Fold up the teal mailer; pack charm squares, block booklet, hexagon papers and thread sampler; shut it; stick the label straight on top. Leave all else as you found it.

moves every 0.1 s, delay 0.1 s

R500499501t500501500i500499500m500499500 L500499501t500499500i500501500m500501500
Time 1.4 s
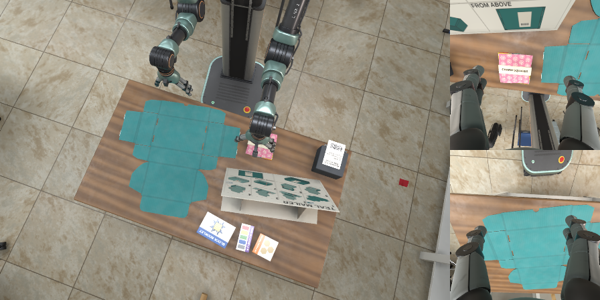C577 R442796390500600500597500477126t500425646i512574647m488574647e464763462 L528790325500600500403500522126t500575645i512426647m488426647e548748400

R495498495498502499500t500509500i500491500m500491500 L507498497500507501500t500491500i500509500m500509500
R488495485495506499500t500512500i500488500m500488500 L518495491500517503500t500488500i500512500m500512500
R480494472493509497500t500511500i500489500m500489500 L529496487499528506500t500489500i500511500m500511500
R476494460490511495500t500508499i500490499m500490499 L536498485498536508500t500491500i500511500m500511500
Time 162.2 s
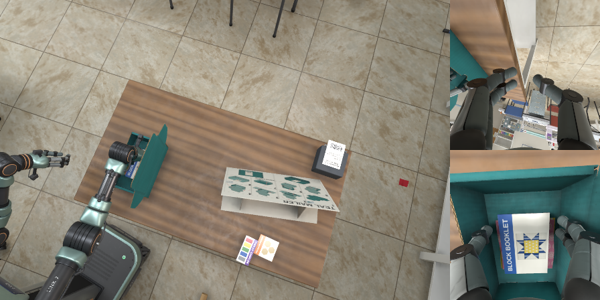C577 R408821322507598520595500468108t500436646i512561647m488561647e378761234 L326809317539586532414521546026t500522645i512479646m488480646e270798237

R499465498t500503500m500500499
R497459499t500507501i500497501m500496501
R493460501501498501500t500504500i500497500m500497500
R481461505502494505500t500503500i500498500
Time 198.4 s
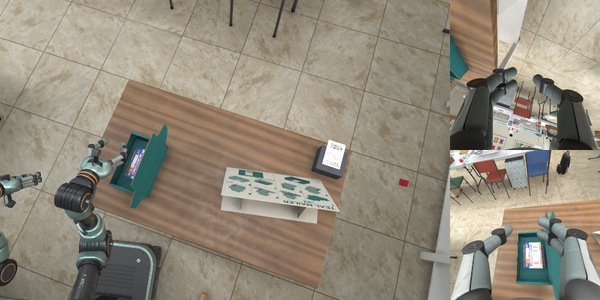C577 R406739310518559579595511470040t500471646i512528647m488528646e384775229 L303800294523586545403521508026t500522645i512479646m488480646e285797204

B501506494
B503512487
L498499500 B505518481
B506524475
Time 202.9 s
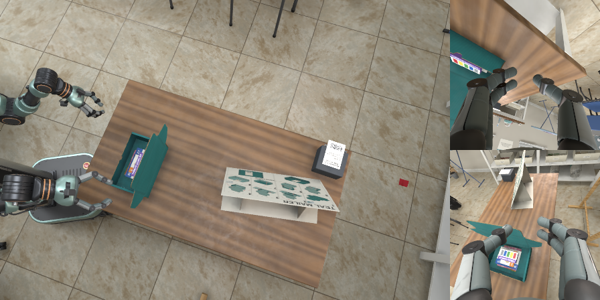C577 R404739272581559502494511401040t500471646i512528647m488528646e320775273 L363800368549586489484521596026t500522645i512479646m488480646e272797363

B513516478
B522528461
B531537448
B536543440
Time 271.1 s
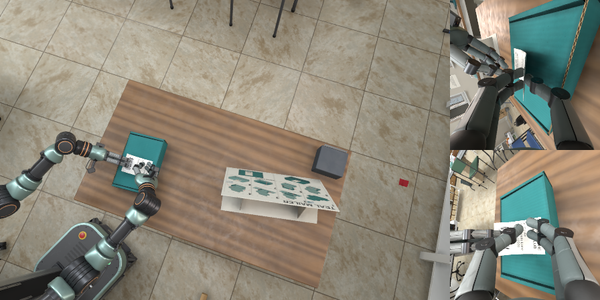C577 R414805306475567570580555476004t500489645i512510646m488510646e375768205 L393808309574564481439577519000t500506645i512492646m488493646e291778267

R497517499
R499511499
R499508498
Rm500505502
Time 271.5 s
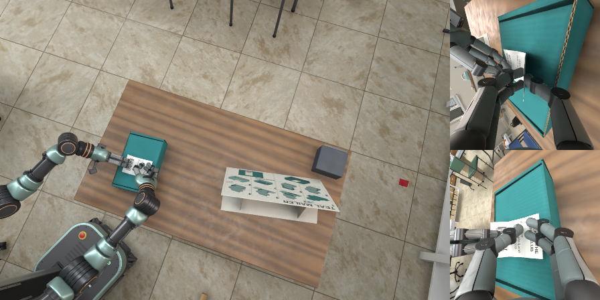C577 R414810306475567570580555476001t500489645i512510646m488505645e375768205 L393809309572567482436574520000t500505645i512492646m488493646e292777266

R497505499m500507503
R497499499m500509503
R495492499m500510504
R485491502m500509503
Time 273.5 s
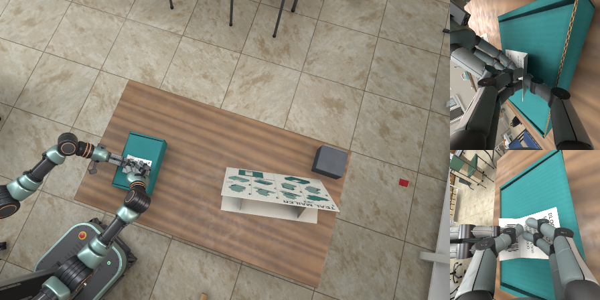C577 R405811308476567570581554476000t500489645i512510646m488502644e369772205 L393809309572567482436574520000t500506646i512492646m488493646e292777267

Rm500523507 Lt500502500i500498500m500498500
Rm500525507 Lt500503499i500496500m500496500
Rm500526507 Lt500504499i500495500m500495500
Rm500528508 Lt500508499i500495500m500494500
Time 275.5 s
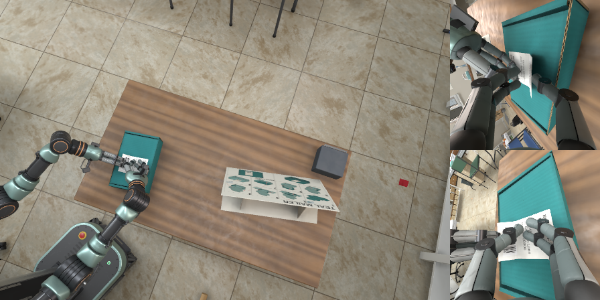C577 R404810309475566571580555477001t500489645i512510646m488504645e368772206 L387806310573566481437575520018t500519647i512484647m488486646e288780266

Rm500549506 Lt500491495
R502518494m500550506
R502520494 L496497503
L495499502t500501501
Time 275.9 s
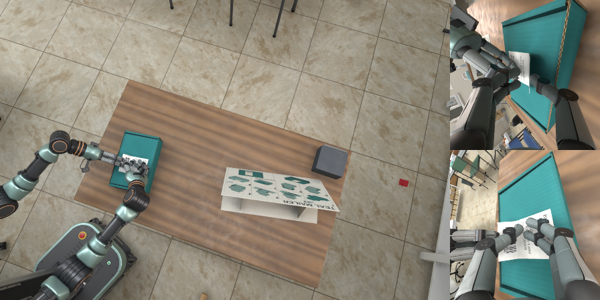C577 R404810309475566571580555477001t500489645i512510646m488505645e369772206 L386805311573566482437575520010t500512643i512485647m488486646e288780267

R502521495 L495500503t500505503
L495499503
L495499502
hold
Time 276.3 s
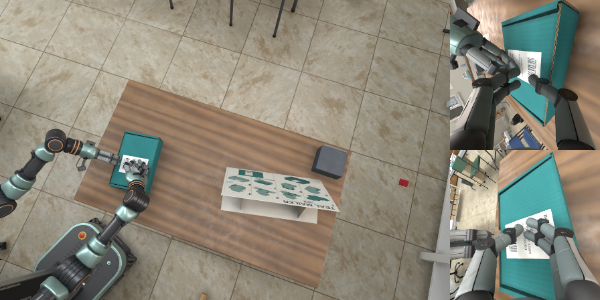C577 R404810309475566571580555477001t500489645i512510646m488505645e369772206 L383804311572567482436574520013t500515645i512485647m488486646e286781267

L500500501
hold
R502521494
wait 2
L503501501
L504502502
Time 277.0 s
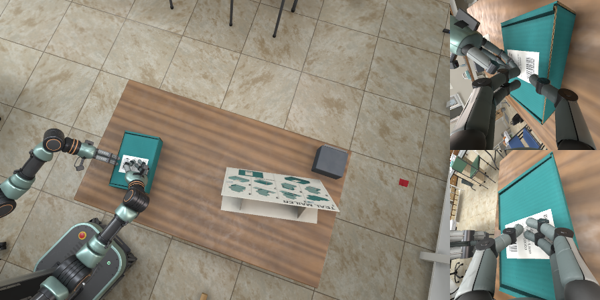C577 R404810309475566571580555477001t500489645i512510646m488505645e369772206 L382804312572567482436574520014t500516646i512485647m488486646e286781267

L504502502
hold
hold
L486491504498499498500
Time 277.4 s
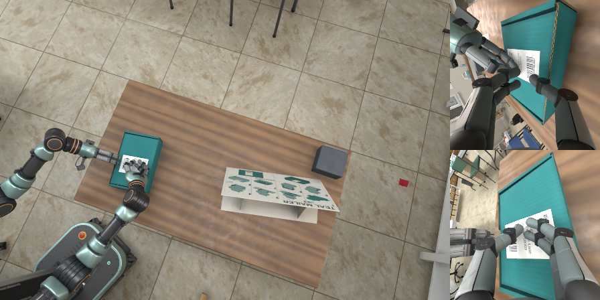C577 R404810309475566571580555477001t500489645i512510646m488505645e369772206 L383804312572567482436575520014t500516646i512485647m488486646e286781268

R502518494 L471479509496498496500t500504500i500496500m500495500
R502502494m500550506 L464473511497498496500t500511500i500490500m500489500
R500485495 L465472510498499497500
R488481499 L466471508
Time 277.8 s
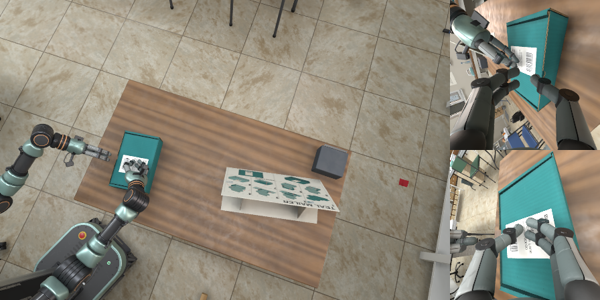C577 R403808309475567570580555476007t500489645i512510646m488516649e368773206 L371796316576562481440578516025t500522646i512480647m488480646e275785271

R472487504m500529500 L466469507
R465499506m500512499 L468471506
R466509506m500496500 L471475505
R477513504m500487500 L483486503
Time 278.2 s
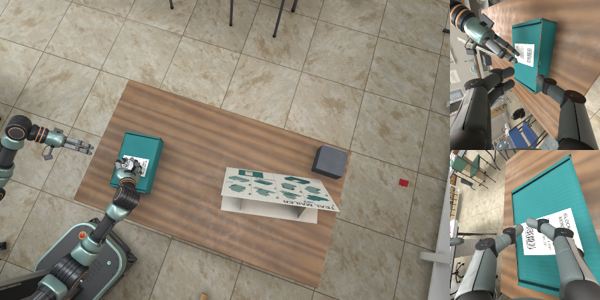C577 R395803311476567570581554476023t500489645i512510646m488549651e359776207 L358784319576562481440579516035t500526646i512475647m488475646e265785279

R488513502m500482500
R495515500m500480498
R498519499m500480498
R498520498m500484497
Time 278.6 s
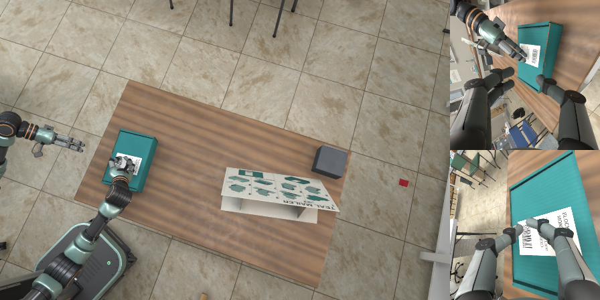C577 R390807312476567570581554476010t500489645i512510646m488522649e357777207 L355781320576562481440579515035t500526646i512475647m488475646e264784280

R497520498m500490499
R497515498
R497510498m500503502
R497497499m500507503
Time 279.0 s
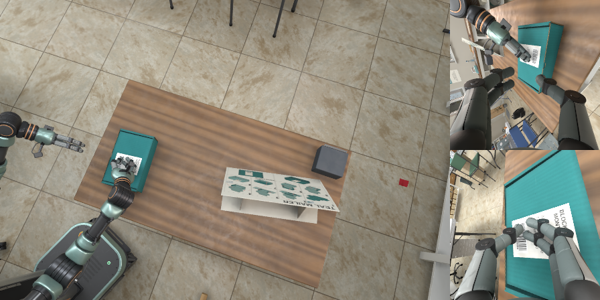C577 R390811312476567570581554476000t500489645i512510646m488502644e358777207 L355781319576562481440579515035t500526646i512475647m488475646e264784280

R496483499t500496500i500504500m500514503
R498470498t500488500i500512500m500524503
R500463495t500485500i500515500m500519500
R503461487m500512499
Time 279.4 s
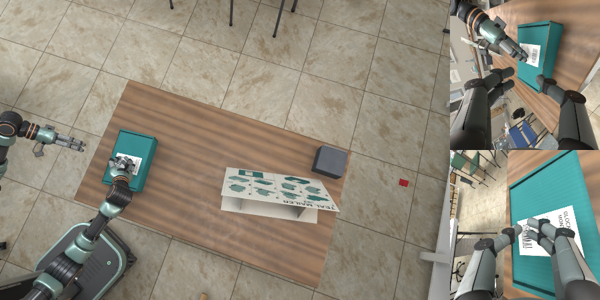C577 R390803312475567570580555476017t500482645i512516646m488518647e357777208 L355782320576562481440579515035t500526646i512475647m488475646e264785280

R506459481
R508459478m500501500
R508457478
R508458478
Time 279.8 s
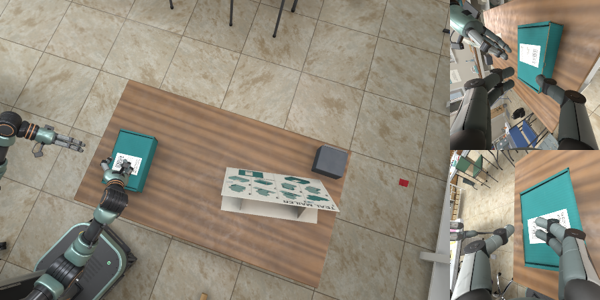C577 R392786304475567570580555476034t500473645i512525647m488525646e361777206 L355782320576562481440579515035t500526646i512475647m488475646e264785280

R507458478 L499499499
R507462480
R505469483
R503481490
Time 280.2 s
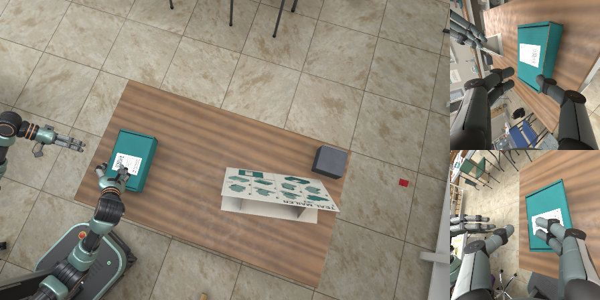C577 R395770296475567570580555476035t500473645i512525647m488525647e367774205 L355781320576562481440579515035t500526646i512475647m488475646e264785280

hold
R500499499
hold
hold
hold
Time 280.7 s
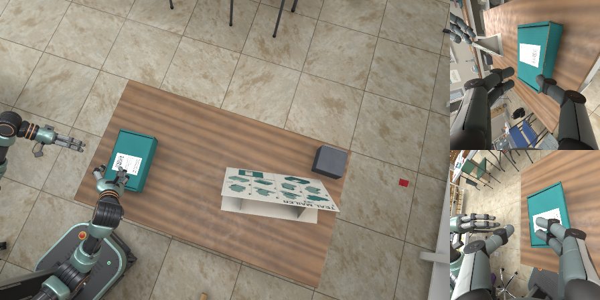C577 R396766294475567570580555476035t500473645i512525647m488525647e368774205 L355782320576562481440579515035t500526646i512475647m488475646e264785280

L499498498
R500500499 L497498498
L497498498
R500500499
hold
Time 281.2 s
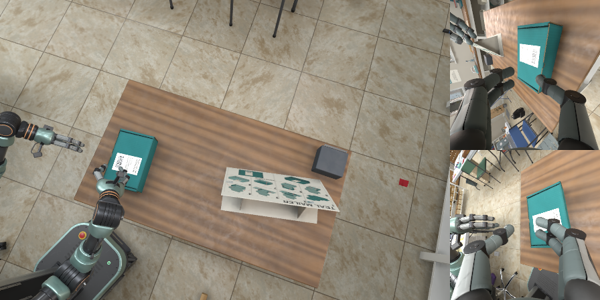C577 R396767295475567570580555476035t500473645i512525647m488525647e368774205 L354781320576562481440579515035t500526646i512475647m488475646e263785280

hold
R501507503t500501500i500498500m500498500
R502515508500499500500t500510500i500490500m500490500
R505523511t500512500i500488500m500488500
R507528513t500512500i500488500m500488500
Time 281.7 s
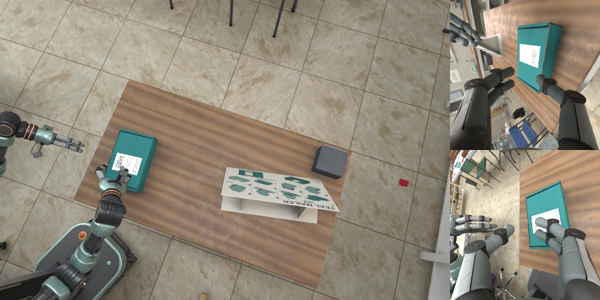C577 R397771297474567570580555477026t500478646i512521647m488521647e368774205 L354781319576562481440579515035t500526646i512475647m488475646e263785280

R509533514t500503499i500497499m500497499
R509535514t500513495i500489496m500489496
R508537513501501500500t500502499i500498499m500498499
R506536512t500513495i500489497m500489497
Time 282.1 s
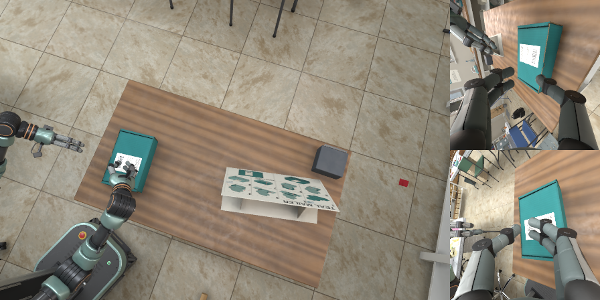C577 R401786303474567570580555477004t500489643i512510645m488511645e368774205 L355781320576562481440579515035t500526646i512475647m488475646e263785280

R503533510500501499500t500519490i500484493m500484493
R500530509t500498501i500501501m500501501
R498530507t500505498i500495498m500495498
R498529505t500490505i500507503m500506503
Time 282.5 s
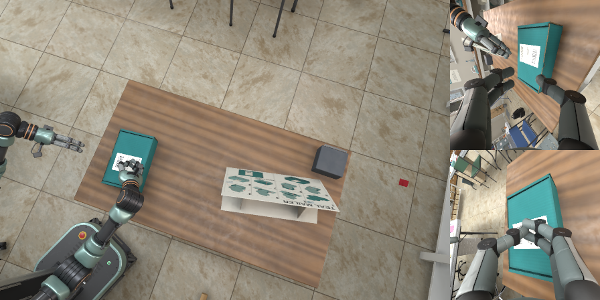C577 R402800308475567570580555476000t500496641i512505644m488505644e367773206 L355781320576562481440579515035t500526646i512475647m488475646e263785280

R498518502t500495503i500503502m500503502
R499507500t500493504i500505503m500505503
R499506498
R499512498
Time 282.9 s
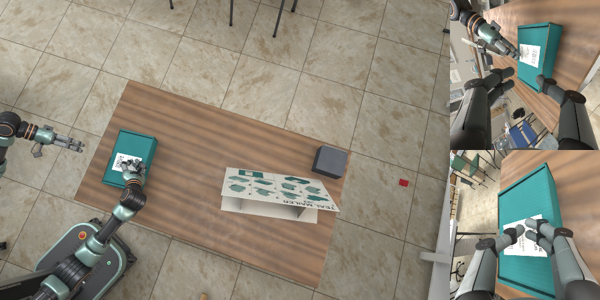C577 R402807309475567570580555476001t500490645i512509646m488509646e367774206 L355781320576562481440579515035t500526646i512475647m488475646e263785280

R500513499m500501500
R499511499
R498510499m500506502
R497508499m500508503
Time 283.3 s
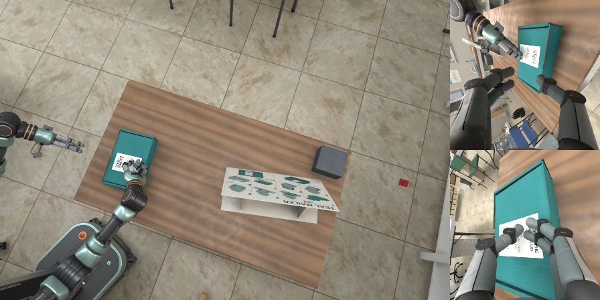C577 R402810309476567571581554476000t500489645i512510647m488503644e367773206 L354781319576562481440579515035t500526646i512475647m488475646e263785280

R497497499m500511504
R494485500m500512504
R480481503m500511504
R465483506m500503501
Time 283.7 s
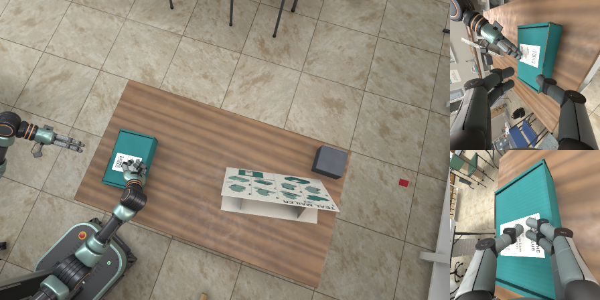C577 R401807310475567570580554476004t500489645i512510647m488512647e364774206 L355781320576562481440579515035t500526646i512475647m488475646e263785280

R461494507m500498499
R467502507m500496498
R476506505
R486505503
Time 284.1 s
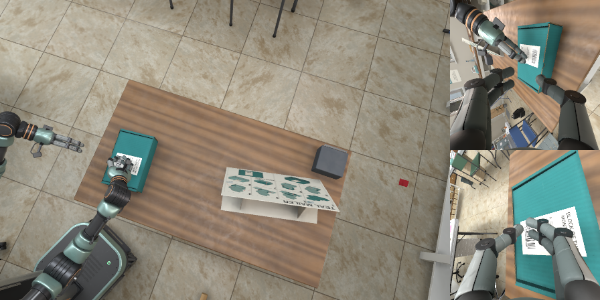C577 R386806313475567570580555476004t500489645i512510647m488512647e354778208 L354781319576562481440579515035t500526646i512475647m488475646e263785280

R493509501m500499500
R497513499
R499514498
R500513498
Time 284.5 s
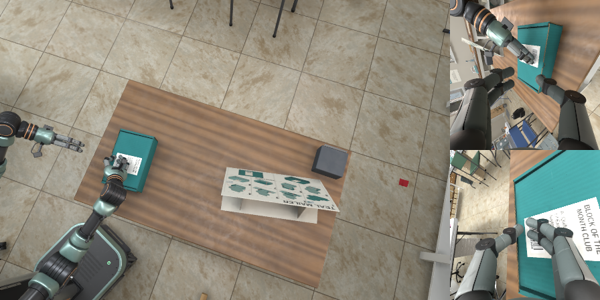C577 R383810314475567570580555476003t500489645i512510647m488509646e352779208 L355781320576562481440579515035t500526646i512475647m488475646e263785280

R499512498
R498511499m500506502
Rm500508503
R496510499499500502500m500511504
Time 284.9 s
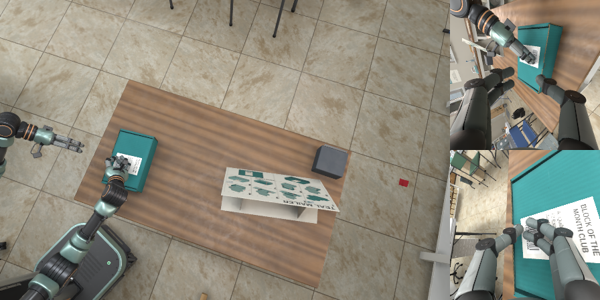C577 R384811314476567570581554476000t500489645i512510647m488502643e353778208 L355781319576562481440579515035t500526646i512475647m488475646e263785280

Rm500513505
Rm500514505
R496507499m500515506
R496496499m500516506
R497483499t500496500i500504500m500521505
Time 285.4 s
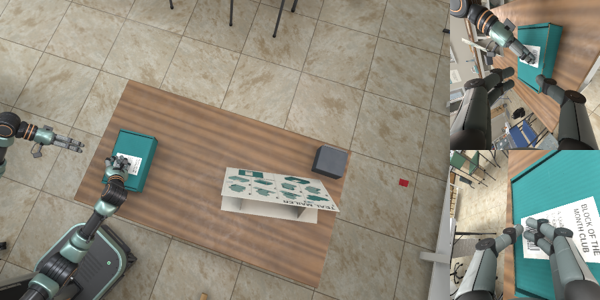C577 R383810314475567570580554476002t500489645i512510647m488508646e353778208 L354781319576562481440579515035t500526646i512475647m488475646e263785280

R500471496t500488500i500513500m500528502
R502462492t500483500i500518500m500523499
R504459484m500508498
R506458480m500499498
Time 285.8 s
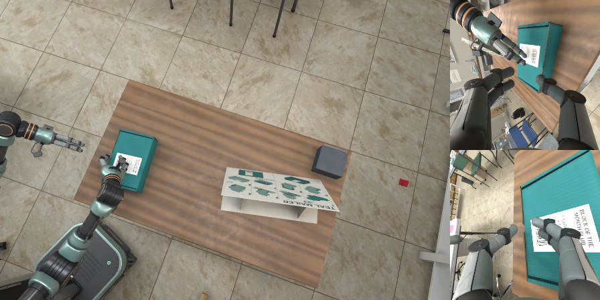C577 R384796311475567570580555476037t500474646i512524647m488534648e353778208 L354781320576562481440579515035t500526646i512475647m488475646e263785280

R508458478m500495499
R508458479m500496499
R508458478t500499500
R507460479
